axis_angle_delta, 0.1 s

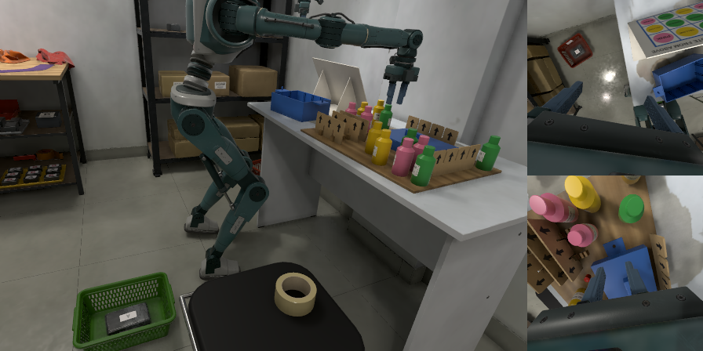R 628 -345 899, 0 1 -100, 100 9 0, 36. L 482 351 1108, 1 0 -100, -26 -97 0, 110. Base. Camera -114 -1375 1119, 23 87 -43, 97 -22 7

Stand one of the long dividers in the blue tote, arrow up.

right position: 0.0 0.0 0.0
left position: 0.0 0.0 0.0
base: 2.6 -3.2 1.8
